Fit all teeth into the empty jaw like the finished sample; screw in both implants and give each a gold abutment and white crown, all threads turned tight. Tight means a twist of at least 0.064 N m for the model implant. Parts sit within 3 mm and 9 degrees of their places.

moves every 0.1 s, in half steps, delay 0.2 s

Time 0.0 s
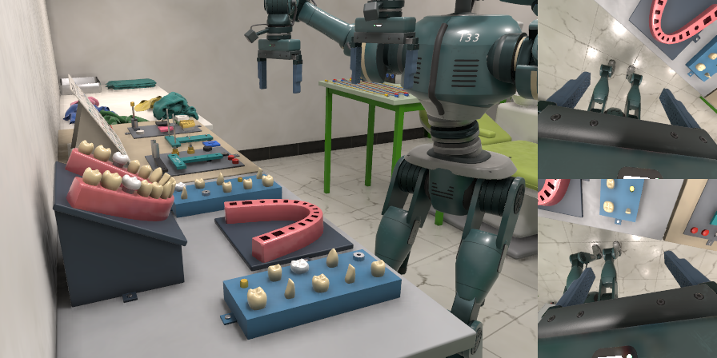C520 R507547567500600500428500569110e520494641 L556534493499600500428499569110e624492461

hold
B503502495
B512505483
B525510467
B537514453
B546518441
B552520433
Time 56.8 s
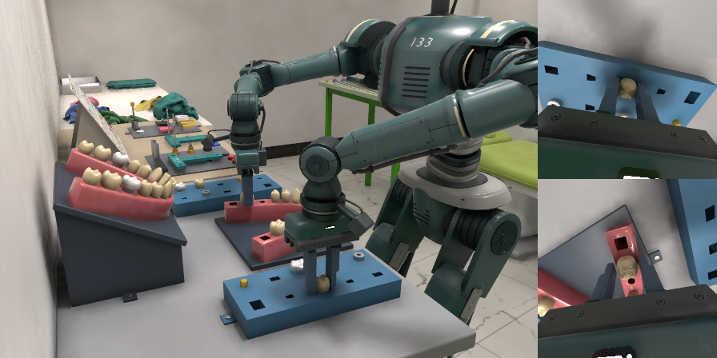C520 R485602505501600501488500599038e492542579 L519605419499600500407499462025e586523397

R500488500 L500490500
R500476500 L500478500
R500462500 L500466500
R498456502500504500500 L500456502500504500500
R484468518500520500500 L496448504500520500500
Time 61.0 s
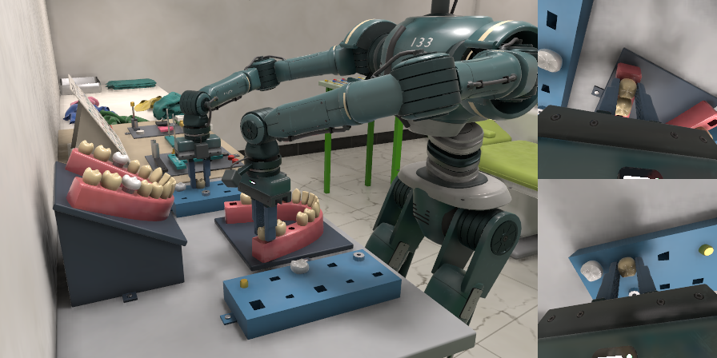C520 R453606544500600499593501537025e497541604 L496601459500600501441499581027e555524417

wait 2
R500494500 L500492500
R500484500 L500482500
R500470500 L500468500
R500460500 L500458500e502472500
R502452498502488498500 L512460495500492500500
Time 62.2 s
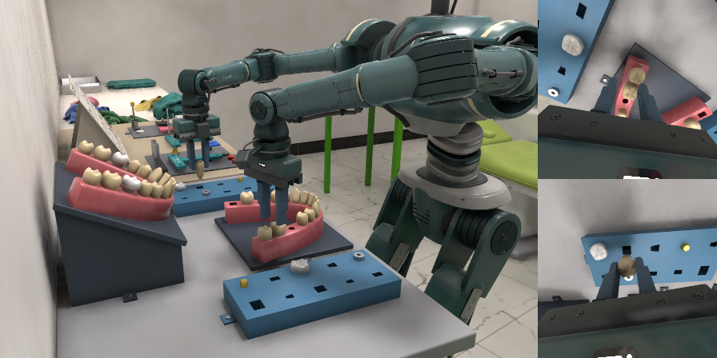C520 R454589541500600499581500559025e495535603 L503592457499600501428499570034e563517410

R547494425500450500500 L576502473500464498500
R549500421500450500500 L576500473500464498500
R549500423500448500500 L572500473500464500500
R547500425500448500500 L570500475500464500500
R542500434500450500500 L560502480500464500500
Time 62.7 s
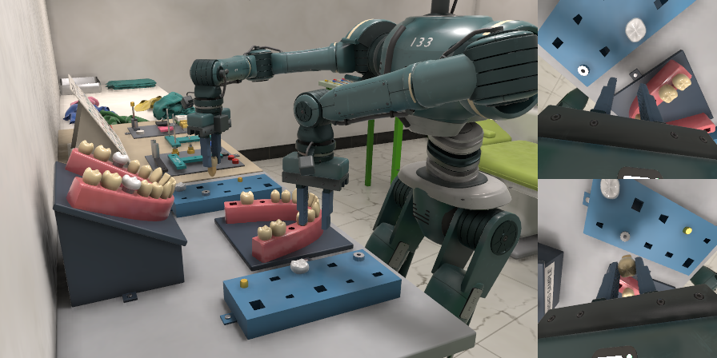C520 R466585522500600500545500589025e492534590 L523592449499600500409499542034e580517400

R537500442500450500500 L553504483500464498500e549498483
R530500455500450500500 L541506486500466498500
R523500466500450500500 L529508489500466500500
R514500477500462498500 L517510492500472500500
R505500489500482498500 L508506497
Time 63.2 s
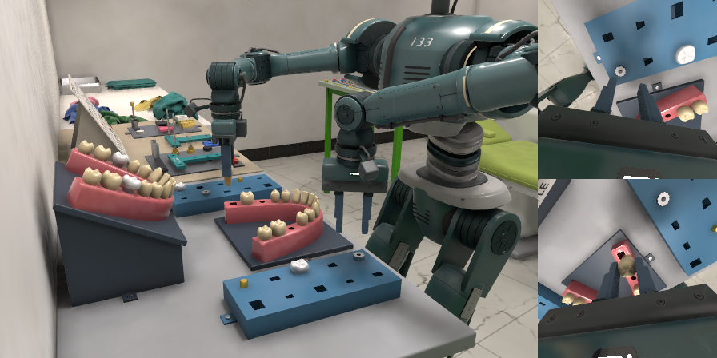C520 R476585506500600500499500600025e491534579 L537593444499600500400499510034e592518395

hold
hold
L500500500500500500500
R500512500 L500508500500500500497
R500532500 L500522500
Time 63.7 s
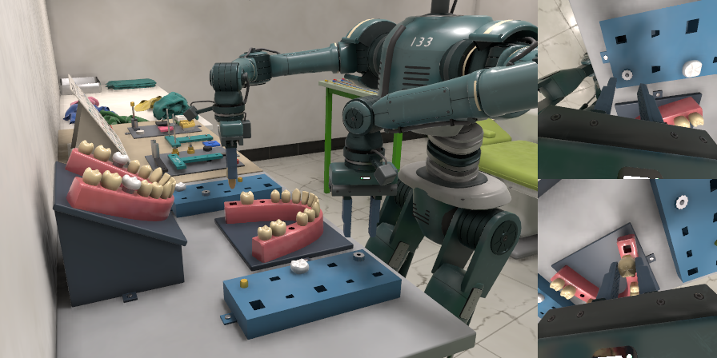C520 R477585504501600500486500599025e491534577 L539594444499600500400499500034e593518395

R500550500 L500532500
R500556500 L500536500
R500550500 L502534500
R500540500 L502528500
R500530500 L500520500
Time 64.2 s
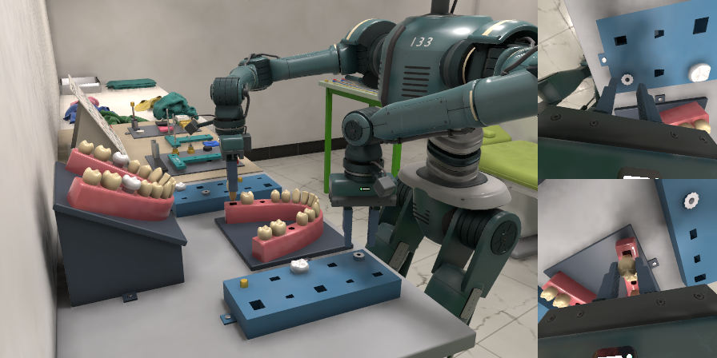C520 R477596504501600500486500599025e491539577 L539601444499600500400499500031e592521395

R500520502 L500512500
R500512500 L500506500
R500504500
hold
hold
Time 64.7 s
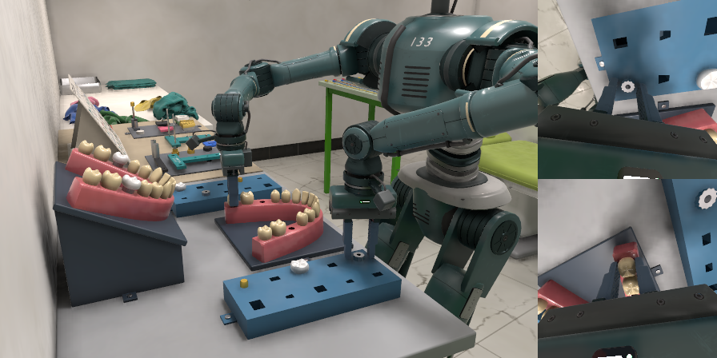C520 R477602504501600500486500599025e492542577 L539605444499600500400499500031e591523395

R500502500500498500510 L500500500500500498482
R500502500500498500509
hold
hold
hold
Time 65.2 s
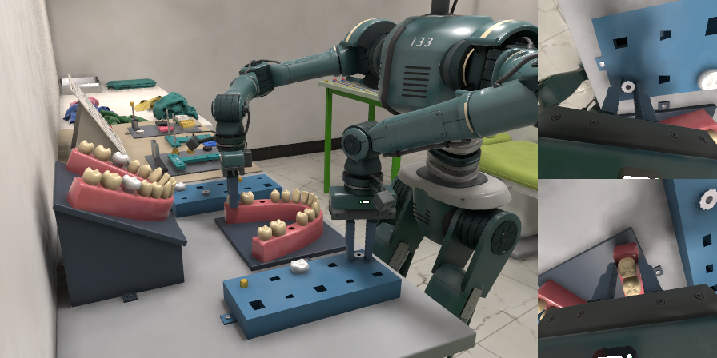C520 R477602504501600500485500599034e492542577 L539605444500600500400500500018e591523395

hold
R500492500
R500482500
R500468500
R500458500
R491460511502512500500
R479476528502532500500
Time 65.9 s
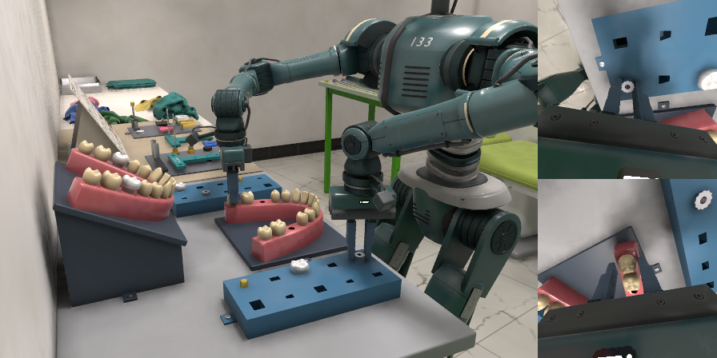C520 R477597504501600500485500599034e491539577 L539605444500600500400500500018e591523395

R466490545500546500500
R457498556498550500500
R454500563500550500500
R452500565500550500500
R455500559500550500500
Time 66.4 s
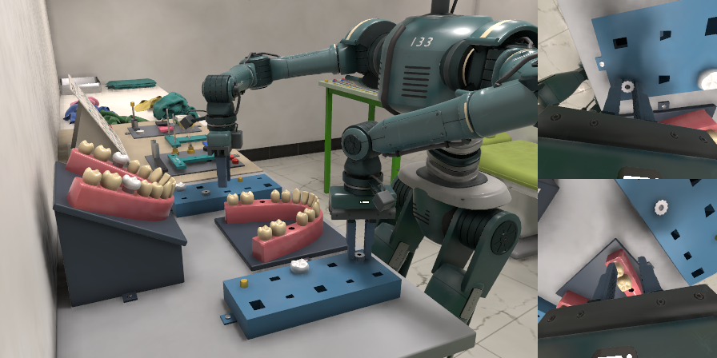C520 R470592515501600500519500598034e492537587 L539605444500600500400500500018e591523395

R461504550500552500500
R470508539500550500500
R477510530500550502500
R486508519502538502500
R495504507500518500500
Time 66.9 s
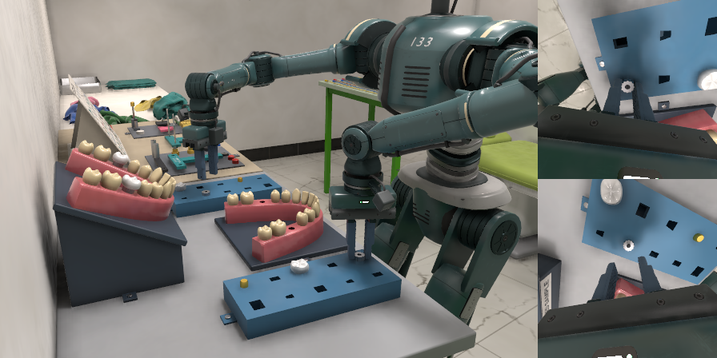C520 R459593528501600499562500579034e493538595 L539605444500600500400500500018e591523395

R500502500500504500500
hold
hold
R502520498500500500497
R502540498
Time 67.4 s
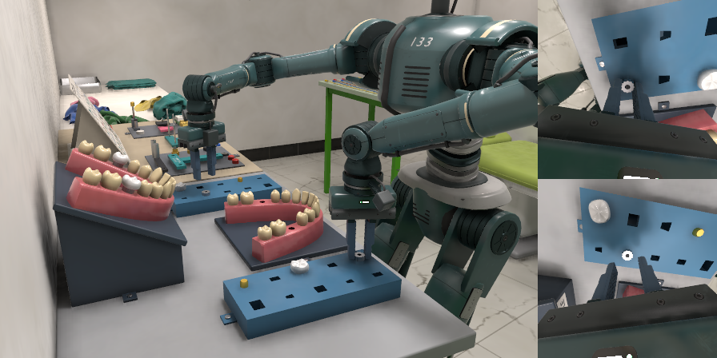C520 R458594530500600500572500570034e494538596 L539605444500600500400500500018e591523395

R502548500
R500540500
R500528500
R500518500
R500508500
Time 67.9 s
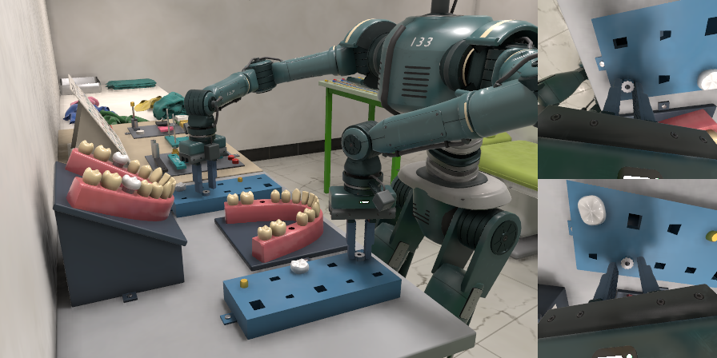C520 R458604530500600500572500570031e494542595 L539605444500600500400500500018e591523395

hold
hold
R500500500500500500482
hold
hold
hold
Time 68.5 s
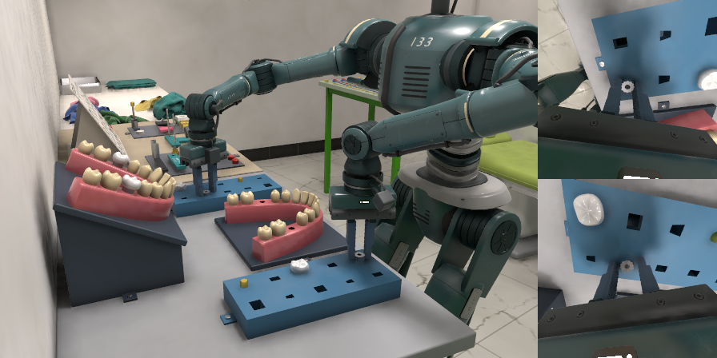C520 R458605530500600500572500570023e494543595 L539605444500600500400500500018e591523395

hold
hold
R500494500 L500494500
R500482500 L500482500
R498466500 L500468500
R500454500 L500456500e510476499
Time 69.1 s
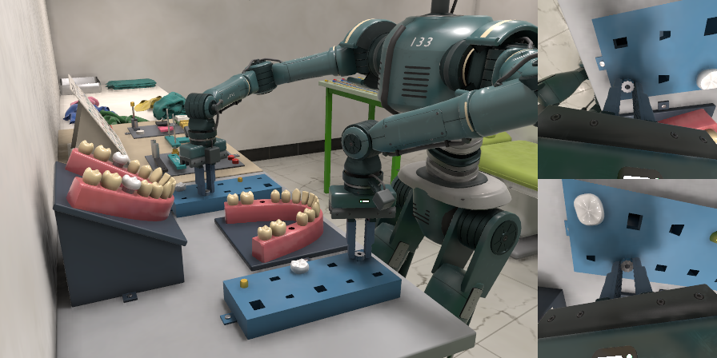C520 R459604530500600500572500570018e494542595 L539603443500600500400500500018e591522395

R504448498500488500500e497470506 L496448502502506500500
R510442495500470500500e496468504 L493444507502518500500
R527444483500456498500 L480446518500526500500
R549456467500450498500 L459456534500528500500
R566472455502450500500 L442472548500530500500
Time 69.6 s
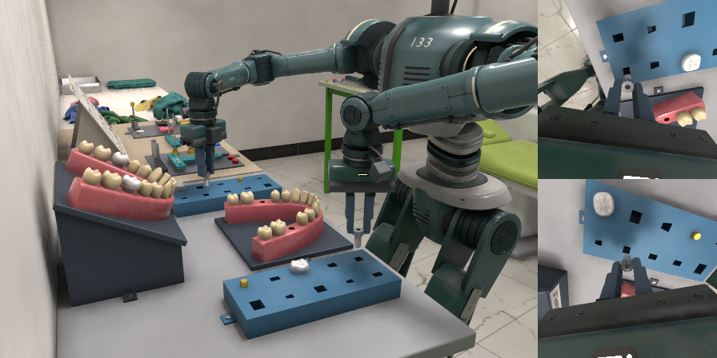C520 R461590528500600499557500582018e493536596 L537590445499600501401499512018e591516396

R577488448502450500500 L433486557500530500500
R581498448500450498500 L434496561500528500500
R581502448500450498500 L433500559500528500500
R574500453500452500500 L439502554500528502500e432496545
R564500458500452500500 L446502545500530502500
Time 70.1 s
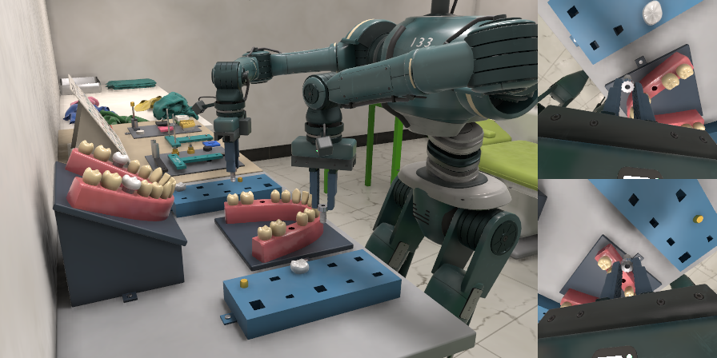C520 R481586515501600500514500599018e492535588 L520586460501600501407500538018e570513406

R553500467500450498500 L457500536500530502500
R540500474500450498500 L467500529502528500500
R525500484500462500500 L480500518500522500500
R511500493500482500500 L491500507
hold
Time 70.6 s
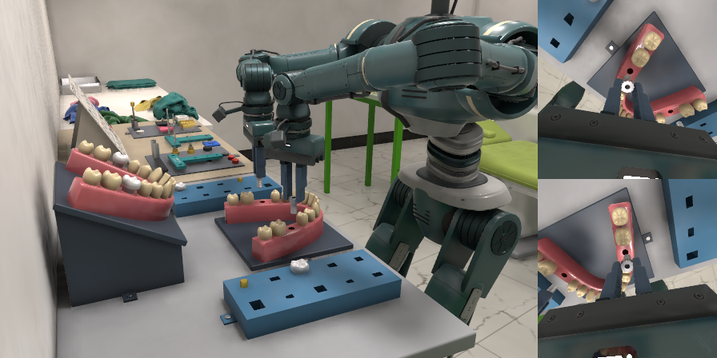C520 R494586506501600501471500596018e491535580 L510586469500600501420500560018e559514414

hold
hold
R500514500 L500514500
R500528500 L502528500
R500532500 L502532498
R500526500 L500526498500502502500
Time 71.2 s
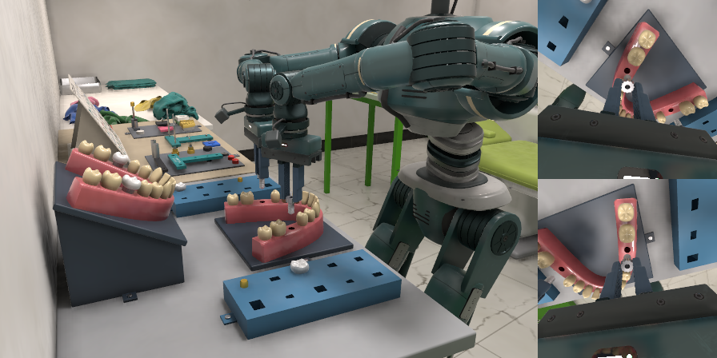C520 R494588506501600501469500595018e491537580 L510588470500600501420500561018e558515415

R500518500 L500520500
R500510500 L500512500500500500500
R500504500 L500506500
R500502500
hold
